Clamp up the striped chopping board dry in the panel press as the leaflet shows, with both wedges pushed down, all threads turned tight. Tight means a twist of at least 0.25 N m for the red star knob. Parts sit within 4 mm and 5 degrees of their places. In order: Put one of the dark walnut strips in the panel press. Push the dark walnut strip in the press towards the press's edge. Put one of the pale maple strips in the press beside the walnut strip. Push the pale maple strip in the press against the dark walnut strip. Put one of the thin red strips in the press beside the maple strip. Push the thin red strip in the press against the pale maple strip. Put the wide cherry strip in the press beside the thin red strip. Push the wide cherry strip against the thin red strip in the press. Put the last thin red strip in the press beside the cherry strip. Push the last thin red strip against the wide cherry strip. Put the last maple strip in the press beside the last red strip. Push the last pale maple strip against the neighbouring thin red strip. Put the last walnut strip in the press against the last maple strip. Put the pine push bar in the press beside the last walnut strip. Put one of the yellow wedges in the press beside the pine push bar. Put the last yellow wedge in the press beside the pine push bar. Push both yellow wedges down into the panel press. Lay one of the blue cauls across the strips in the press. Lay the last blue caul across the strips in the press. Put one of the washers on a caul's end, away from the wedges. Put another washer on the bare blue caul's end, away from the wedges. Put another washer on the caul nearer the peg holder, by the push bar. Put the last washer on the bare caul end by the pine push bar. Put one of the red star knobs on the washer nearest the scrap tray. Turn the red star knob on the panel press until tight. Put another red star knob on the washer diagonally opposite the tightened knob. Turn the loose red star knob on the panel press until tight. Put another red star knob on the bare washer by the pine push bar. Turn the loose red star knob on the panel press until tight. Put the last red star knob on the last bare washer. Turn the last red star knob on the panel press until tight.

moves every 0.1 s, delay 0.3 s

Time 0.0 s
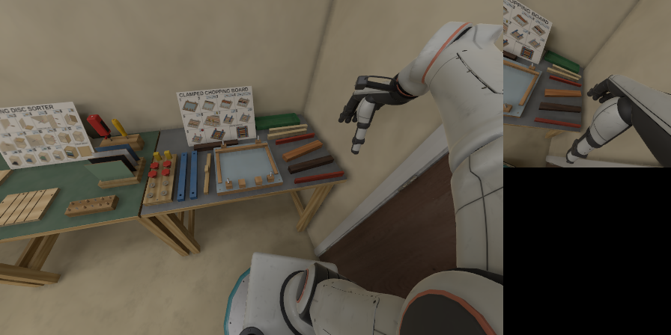C549 R579588365499600499514501599137t521485675i530648677m506649678r482650673l460647646e532532240 E508549

hold
B501504504
B505514516
B510528531
B514541544
B516550554
B517555560
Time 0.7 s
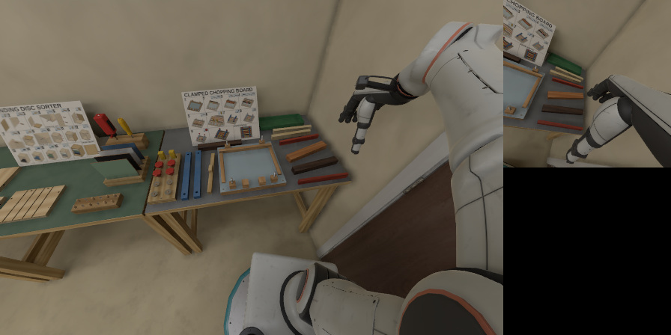C549 R578588365498600500514500599137t521484675i530648677m506649678r482650673l460647646e533532240 E508549

B517556562
B516554560
R500499499 B515547552
B512536540
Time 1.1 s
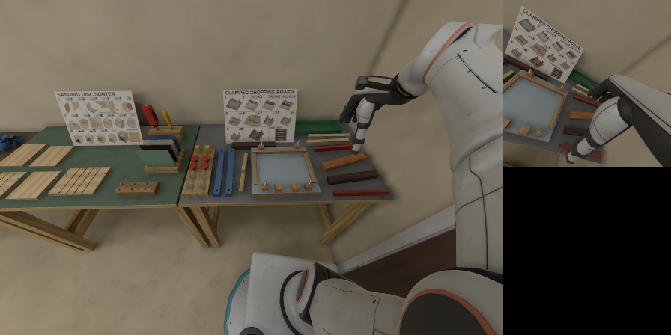C549 R578588365499600499514501599137t521484675i530648677m506649678r482650673l460647646e535532239 E508549

B508523526
B503510512
hold
hold
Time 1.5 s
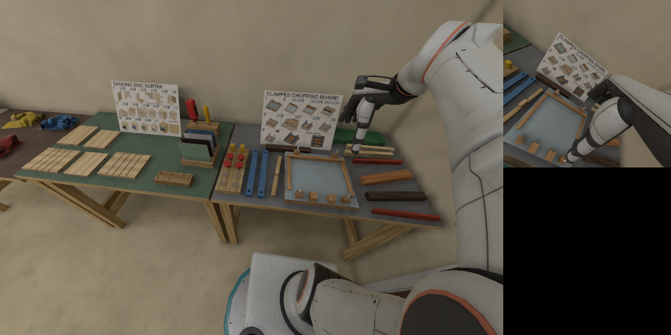C549 R579588365500600499514501599137t521484675i530648677m506649678r482650673l460647646e535532239 E508549

hold
R499500500
hold
hold
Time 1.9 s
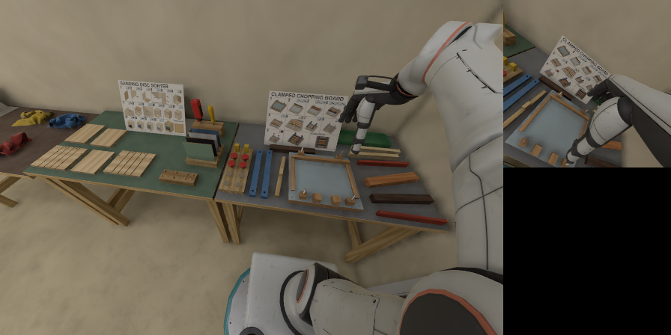C549 R579588365499600499514501599137t521484675i530648677m506649678r482650673l460647646e532532241 E508549

hold
R500504500e500504500
R500511500e500511500
R500519499e500518500
R500524499e500521500
R501525499e500521500
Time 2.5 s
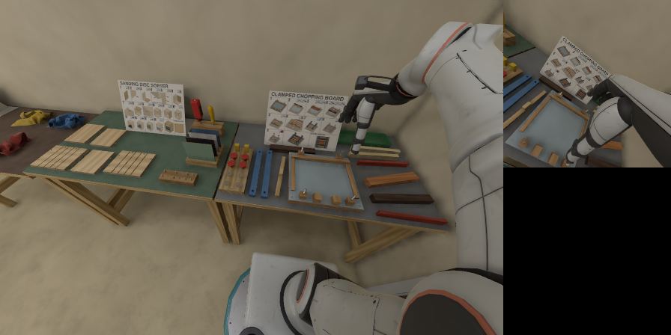C549 R578588365499600499514501599137t521484675i530648677m506649678r482650673l460647646e532532240 E508549

R501522500e500520500
R500520500e500520500
R500519500e500520500
R500518499e500520500
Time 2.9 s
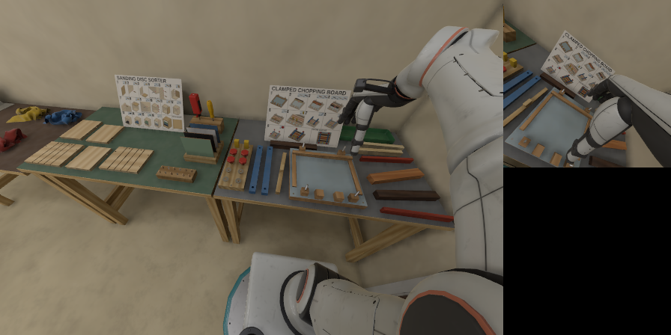C549 R578590365499600499514501599137t521484675i530648677m506649678r482650673l460647646e532532240 E508549

R500519499e500520500
R500519500e500521500
R500514500e500521501
Re500513501
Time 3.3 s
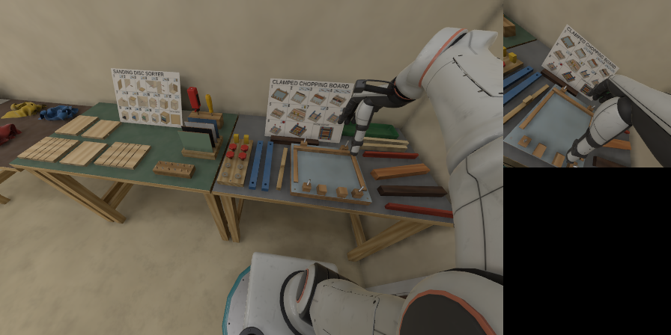C549 R578590365499600499514501599137t521484675i530648677m506649678r482650673l460647646e532532240 E508549

R501501499
hold
R500501500
hold
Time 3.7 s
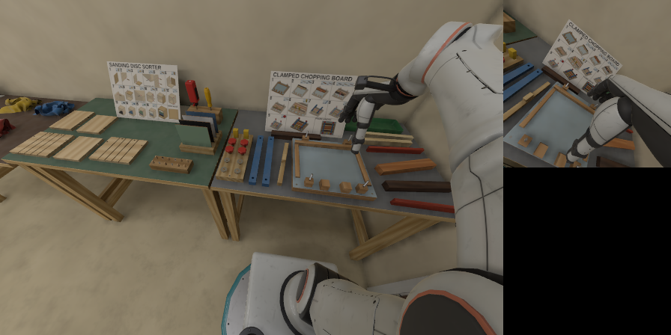C549 R578588365499600499514501599137t521484675i530648677m506649678r482650673l460647646e532532240 E508549

E499500
E484498
E456496
E425493
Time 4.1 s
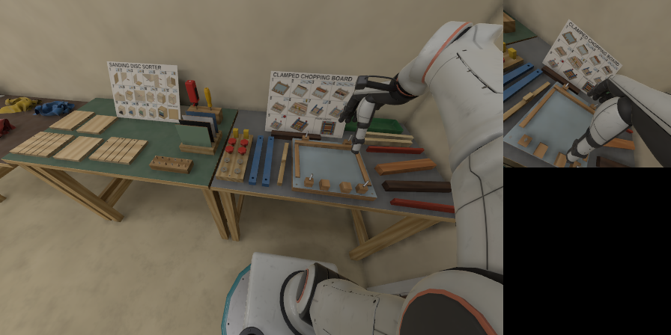C549 R578588365499600499514501599137t521484675i530648677m506649678r482650673l460647646e533532240 E508549

E408492
E411492
E436494
hold
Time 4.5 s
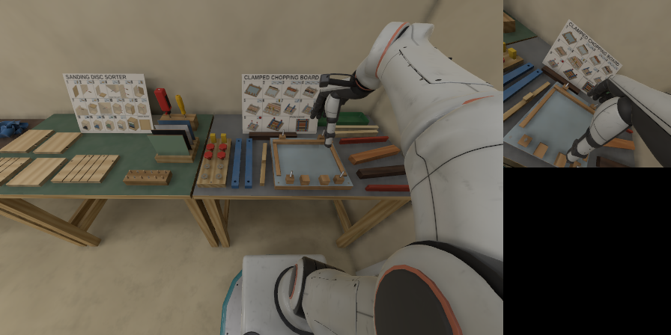C548 R550588378499600499494501600137t521484675i530648677m506649678r482650673l460647646e530532247 E497548

hold
hold
hold
hold
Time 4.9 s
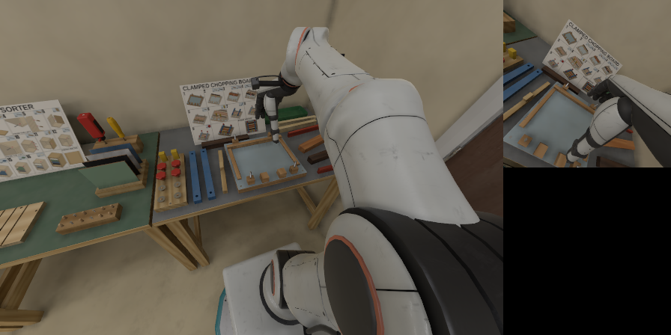C546 R510589387500600499468501595137t521484675i530648677m506649678r482650673l460647646e525533255 E481547

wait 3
Ri501500500m501500500r500482502l500495503
Ri503500500m502500500r500445491l503462510
Ri503500500m503500500r502414454l509421491
Ri503501500r504429429l510416450
Rr502468438l505450434
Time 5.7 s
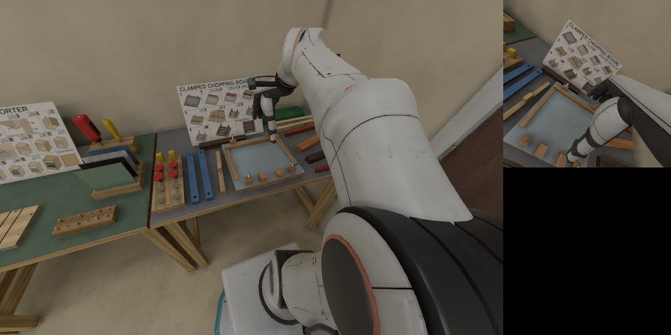C546 R508589387500600499467501594137t521484675i530648677m506649678r482646673l460646646e524533255 E481547

Rr501494470l501488450
Rr501500493l500501483
Rr501500497l501500497
Rr500500497l501501498
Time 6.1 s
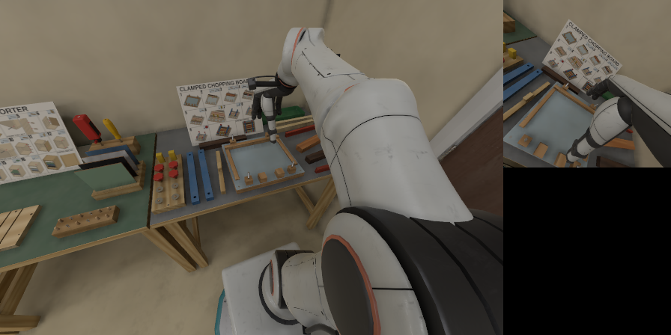C546 R508589387500600499467501594137t521484675i534649677m509649678r485557607l470553606e524533255 E481547

Rr500500497l501500498
Rr500500497l501501498
Rr500500497l500501498
hold
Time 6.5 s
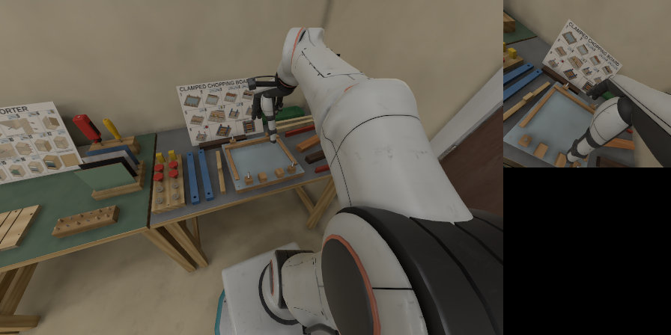C546 R508589387500600499467501594137t521484675i534648677m509649678r486557598l470554588e524533255 E481547

hold
R493504505t500504501i500496501m500496500
R486509510501500500500t500509502i500490501m500491500
R483512513502500500500t500511501i500489500m500488500
R482512513502500501500t500513500i500493499m500488500
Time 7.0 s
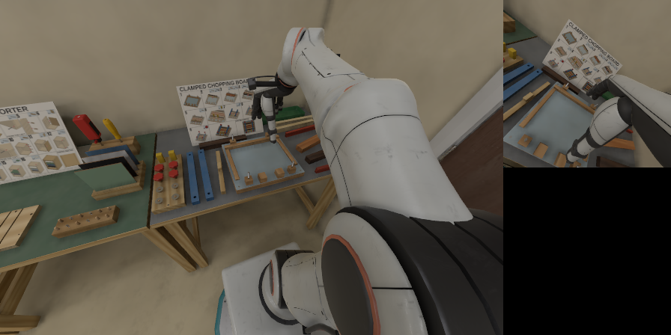C546 R508589387500600499467501594137t521484675i534648677m509649678r486557594l470556584e524533255 E481547

R481513513502500501500t500510500i500492499m500488500
R481513513503500501500t500511500i500489500m500488500
R481512513503500501500t500512500i500488500m500488500
R482512513503500501500t500511500i500488500m500488500
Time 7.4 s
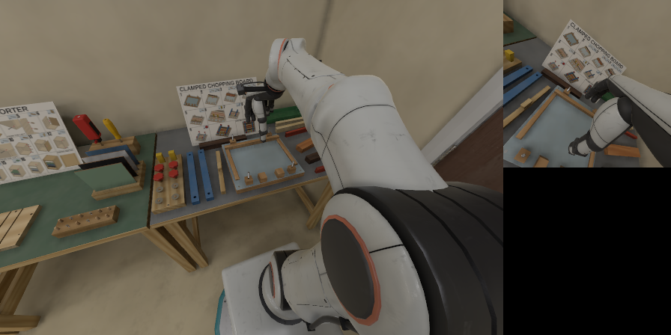C546 R500594392499600500467500594115t522499677i534635678m509635678r486557594l470556584e525532259 E481547

R482512514t500510500i500489500m500488500
R481513513502500502500t500510500i500488500m500488500
R481512513503500502500t500509500i500488500m500488500
R481512513503500501500t500509500i500488500m500488500
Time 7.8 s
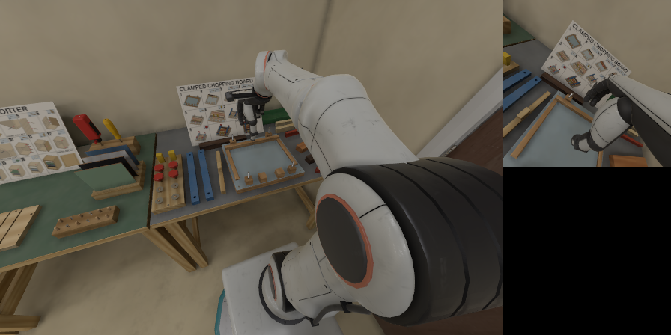C546 R492600398499600503467497594086t522512677i534620678m509620678r486557594l470556584e526531264 E481547

R482512513503500501500t500509500i500488500m500489500
R482513514t500510500i500495500m500495500
R482513513502500501500t500505500i500499500m501500500
R481512513503500501500t500508499i500494499m500494499r500501498l501500499
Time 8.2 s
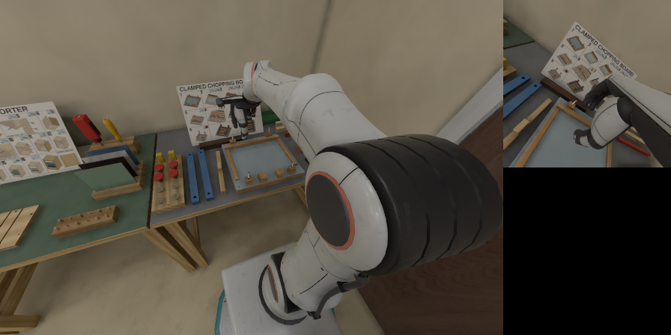C546 R484605405498600506467494594060t522524677i534604678m509604678r486557594l470556584e525531271 E481547

R482511513t500501500i500497500m500498500r500501500l501500500
R481512513503500501500t500504499m500498499
R482512514t501517497i499493499m500493498r500500497l500500498
R481512513503500502500t500501500i500501500m500501500r500499500l500500501
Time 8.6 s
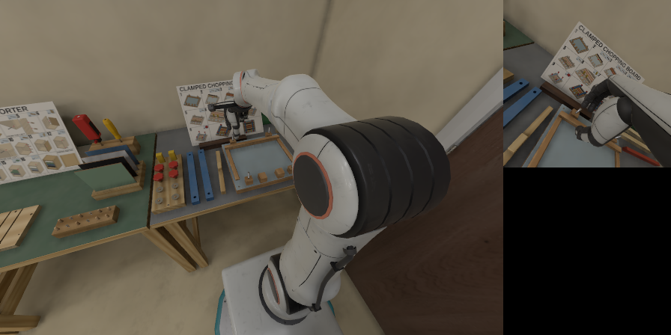C546 R475611411497600508467491594044t522533676i534598678m509598678r486557593l470556584e523531278 E481547

R482512513m500502501
R482512513503500501500r500500502
R482512513
R482512512502500501500
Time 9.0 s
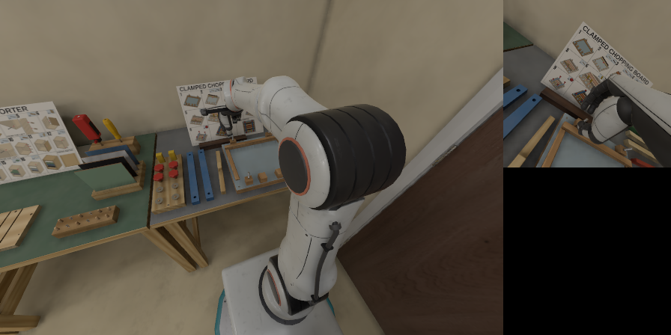C546 R468616416496599511467489594030t522543675i533593677m509594676r486557592l470556583e520532285 E481547

R482511513503500501500
R482512513503500501500
R482512513
R483512512502500501500
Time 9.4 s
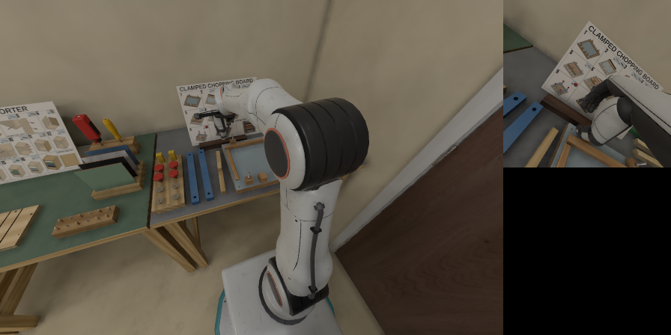C546 R459622423496599513467486593043t522534676i534598678m509599678r486557594l470556585e516534293 E481547

R488513508
R494514504502500501500
R499508501
hold
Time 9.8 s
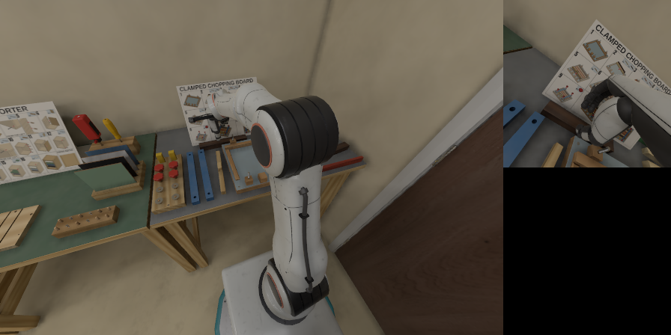C546 R451628429495599515467484593043t522534676i534598678m509599678r486557594l470556585e512537300 E481547

R501498499
hold
hold
hold
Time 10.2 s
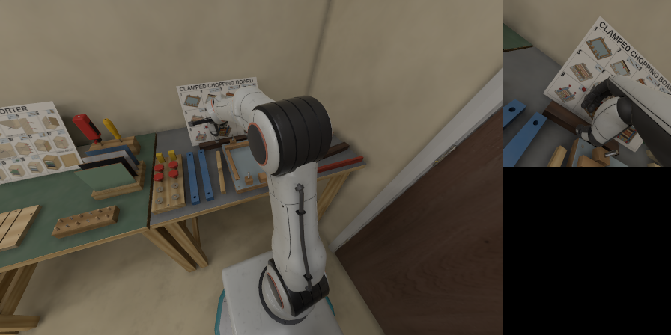C546 R450631429495598517468483593043t522534676i534598678m509599678r486557594l470556585e511538302 E481547

hold
R501498499
hold
hold
hold
R501499499
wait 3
R502507499
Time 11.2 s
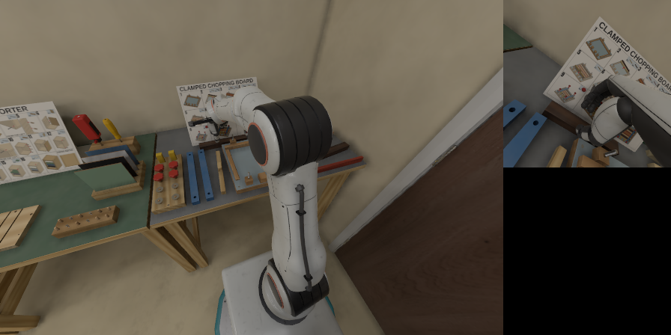C546 R450631429494598517468482593043t522534676i534598678m509599678r486557594l470556585e511537302 E481547

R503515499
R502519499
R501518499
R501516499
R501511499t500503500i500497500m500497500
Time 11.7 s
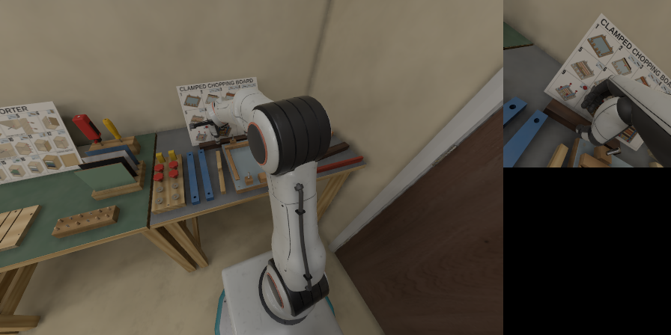C546 R451634429494598517468483593043t522534676i534598678m509599678r486557594l470556585e510538303 E481547

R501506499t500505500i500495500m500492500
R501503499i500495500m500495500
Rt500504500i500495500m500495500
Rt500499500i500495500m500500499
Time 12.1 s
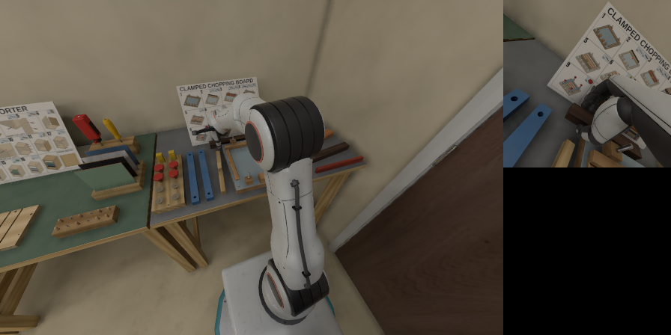C546 R451641429494598517468482593042t522535676i534598678m509598678r486557594l470556585e509539305 E481547

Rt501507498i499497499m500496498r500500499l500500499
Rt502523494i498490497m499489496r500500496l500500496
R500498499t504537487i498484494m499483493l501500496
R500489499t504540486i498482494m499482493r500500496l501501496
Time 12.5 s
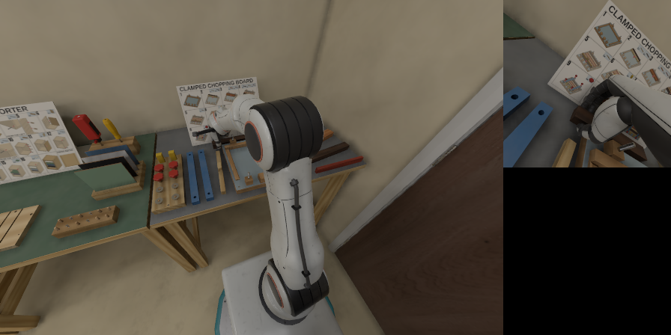C546 R451642429494598517468482593035t521537677i534592678m509593678r486557594l470556585e509539305 E481547

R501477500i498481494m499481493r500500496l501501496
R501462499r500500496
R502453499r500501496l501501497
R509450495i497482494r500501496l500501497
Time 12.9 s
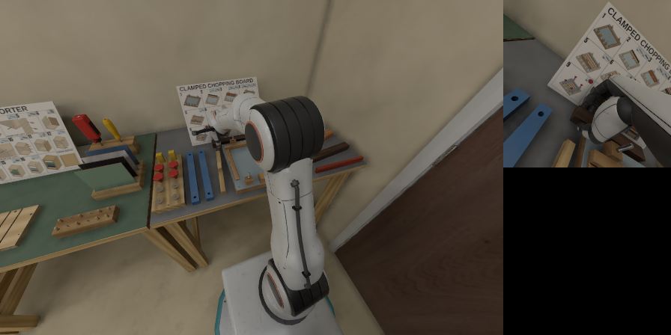C546 R451640429494598517468482593030t521540676i534591678m509592677r486557589l470556580e509539305 E481547

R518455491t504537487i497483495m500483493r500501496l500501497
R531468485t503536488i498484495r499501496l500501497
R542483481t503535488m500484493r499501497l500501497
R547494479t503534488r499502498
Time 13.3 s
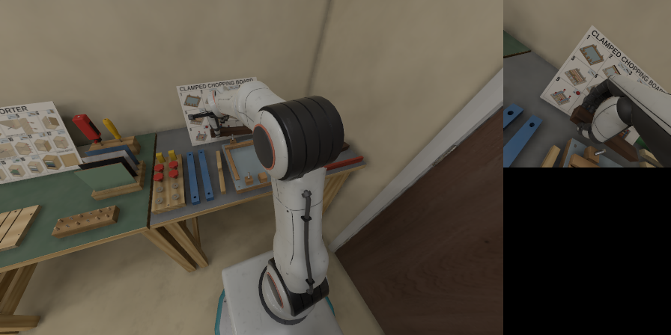C546 R453621428494598517468482593030t521540676i533591677m508591678r486558584l470558576e513536298 E481547

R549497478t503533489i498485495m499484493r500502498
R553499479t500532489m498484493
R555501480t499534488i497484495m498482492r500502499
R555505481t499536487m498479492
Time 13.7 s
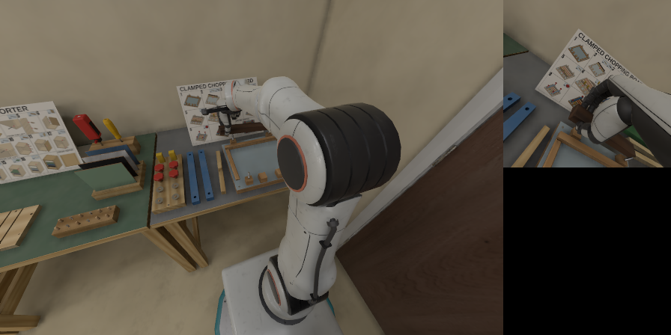C546 R466614421493598517468481593030t525540676i534591678m510592678r486559581l469559573e520532286 E481547

R553512483499502498500t500539486i496483495m498477491
R535526489t505539486m498474490
R515535494t513539486m497471488
R507534498t518538487i498487496m496471489
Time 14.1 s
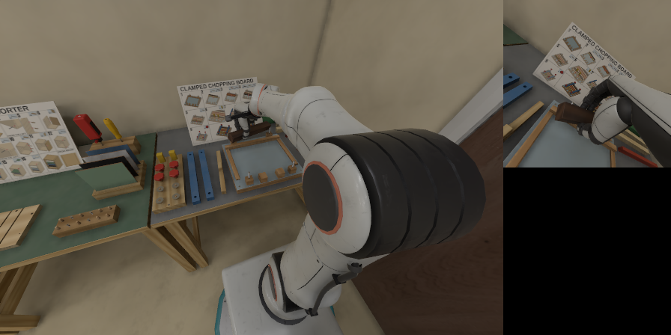C546 R489614411493598519466480592033t518540676i534589677m511599680r486561580l469559573e524531273 E481547

R505525499t521538487
R504513499
R504506499t523536487m495471489
hold
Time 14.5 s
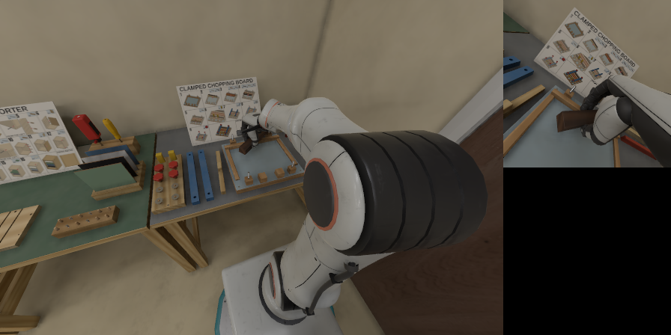C546 R494625409493598518465481592033t510540675i533587677m513602680r486561580l469559573e525531273 E481547

Rt525536488i498488495
hold
Rt526536487i497487495
Rt527538486i497486495m495469488
Rt528539485i497485495m495468488
hold
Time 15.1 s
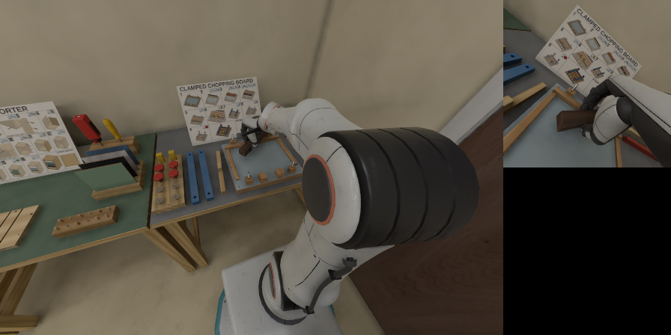C546 R494627409494598518464481591033t512541675i534588677m512602680r486561580l469559573e524531274 E481547

hold
R506504498498502501500
R506504498498497501500
R506503499498493501500
R505502499498489501500i497483494m497467487
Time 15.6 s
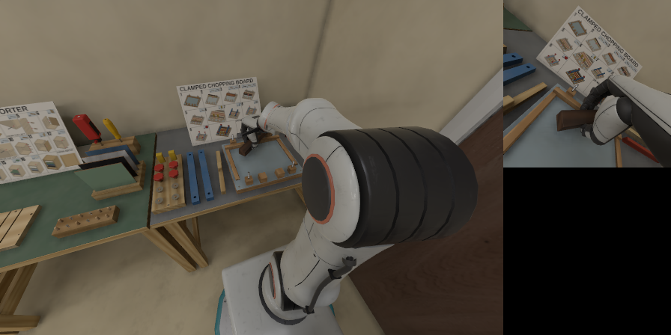C546 R494627409494598518463481591033t512541675i533588677m511603680r486561580l469559573e524531274 E481547

R504502500499487501500
R503501500499487501500
R502500500498486501500
R502500499498485501500t517539485m498473489
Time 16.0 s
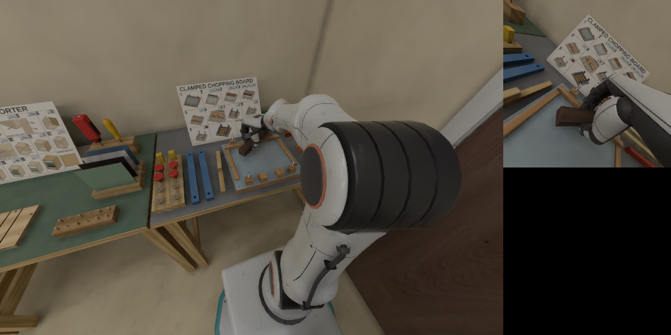C546 R495627409492598517448482583033t518541676i533590678m509601680r486561580l469559573e524531278 E481547

R502501499498485501500
R501500499498486501500t511538486m499477491
R499500497499489500500t508537486m501480491
R496499492500493499500t505536487m501482492
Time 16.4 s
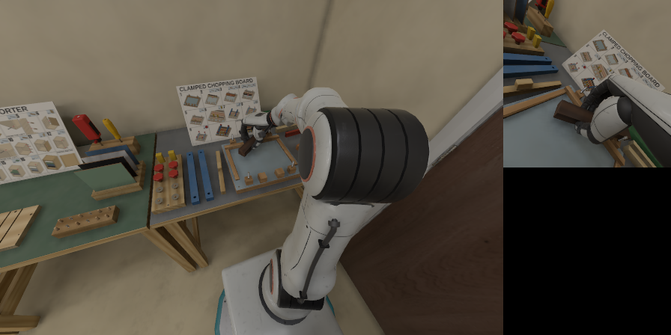C546 R495627410488598514428481567032t528540676i533590678m508595679r486561580l469559573e525532286 E481547

R493497487502497498500t502535488m501484493
R491495483504500498500t500535488i498482494
R489495481504501498500t499534488
R489495481504501497500t498534489
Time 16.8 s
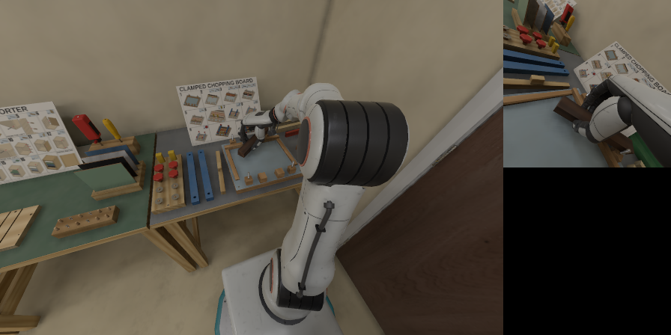C546 R494627409486598512416482552030t534540676i532591678m508591677r486561580l469559573e526533292 E481547

R491495483504501497500t497533489m500486494
R492495485504500498500
R495497491502500499500t493532490i499483494m500488495
Rt492531490
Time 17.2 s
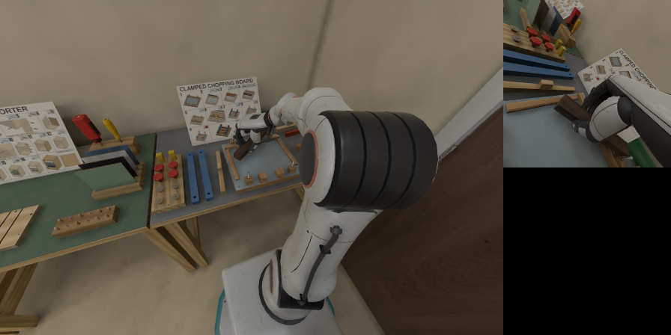C546 R490625402490598518415482550029t535540676i532591678m508590677r486561580l469559573e525532282 E481547

R501499500
Rt491532489i499484495m500488495
hold
R500499499t491533489
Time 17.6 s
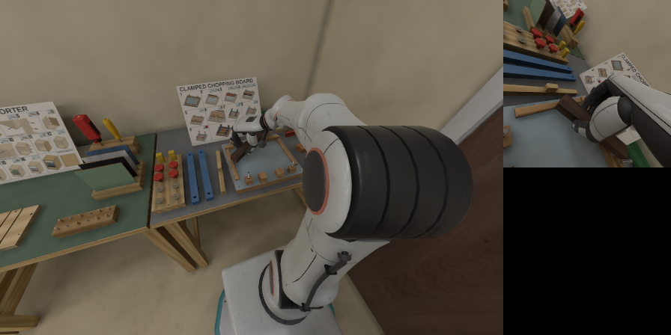C546 R487624398492597521415482550030t534539676i532590677m508590677r486561580l469559573e524531276 E481547

hold
R500499499501500499500t493534489
hold
Rt494533489m500485494
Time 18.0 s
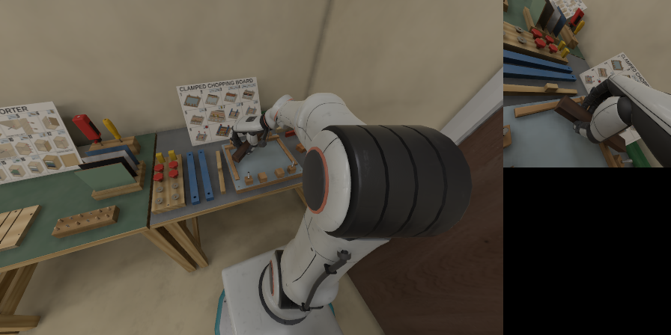C546 R488624398492597521415482550031t530539677i533590677m508592678r486561580l469559573e524531276 E481547

hold
hold
R500498499500504500500
R500498498500508499500
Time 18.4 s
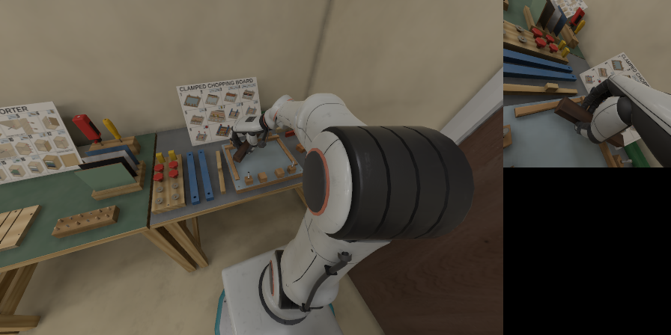C546 R488624398493597522415483550031t526539677i533590677m509593678r486561580l469559573e524531275 E481547

R499497497499512499500
R499497497499516498500
R500497497499518498500
R499497498499518498500
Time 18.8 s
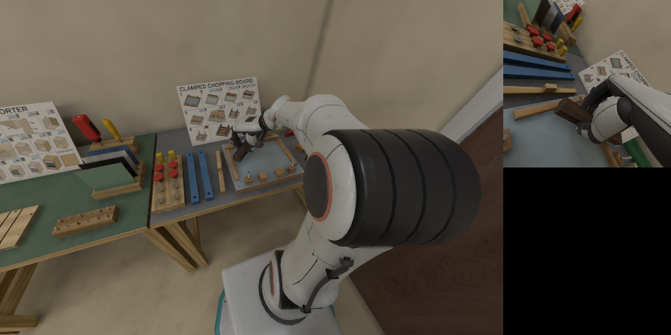C546 R488624398494598521418483555031t524539677i533590677m509594679r486561580l469559573e524531273 E481547

R500498500499516498500t497532489i498486495m499483493
R500499503500515498500
R500501506500515498500
R501503509499515497500t498534488i499485495
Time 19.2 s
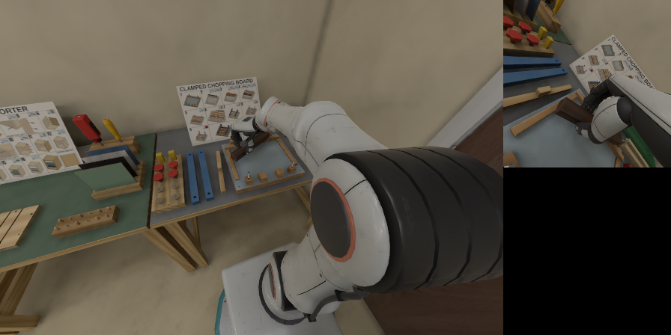C546 R488624397502598518434487574031t524540677i533590677m509594679r486561580l469559573e525531267 E481547

R501504512499515497500t499536487i498484495m499482492
R502505514499515498500
R502505514500514498500
R503503511500511498500
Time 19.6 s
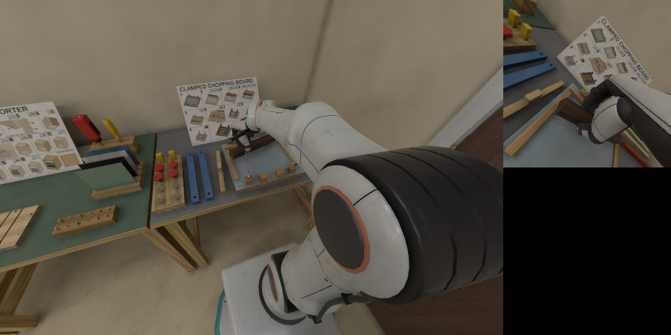C546 R488625399508599515453491588031t523540676i533589677m509594679r486561580l469559573e525531268 E481547

R502501507500507498500
R502500503
R501500500501501499500
hold
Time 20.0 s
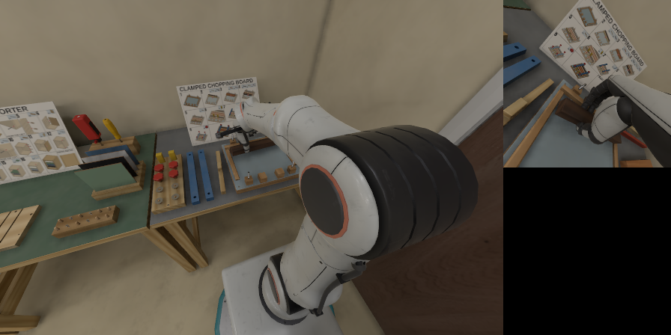C546 R489627404513599511472493596031t522540676i533590677m509594679r486561580l469559573e524531274 E481547

hold
R500499499500500499500
hold
hold
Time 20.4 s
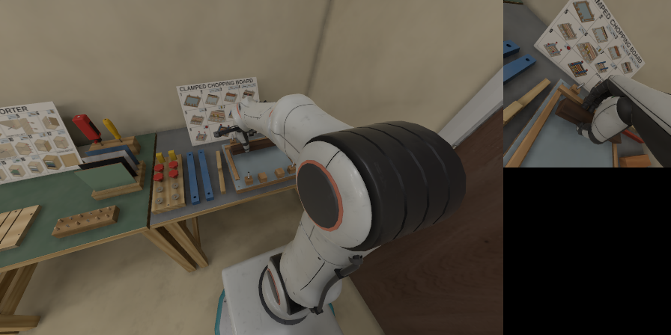C546 R490628405514598511475493597031t522540676i533590677m509594679r486561580l469559573e523531275 E481547

R501499500
hold
hold
R501499499501503500500
R500500498502505500500
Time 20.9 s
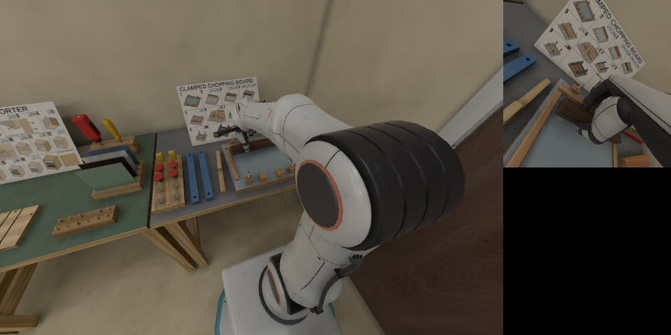C546 R490628405515598511475493597031t522540676i533590677m509594679r486561580l469559573e523531275 E481547

R500502498502506501500
R500503498502506501500
R500506499501504500500
R500510499
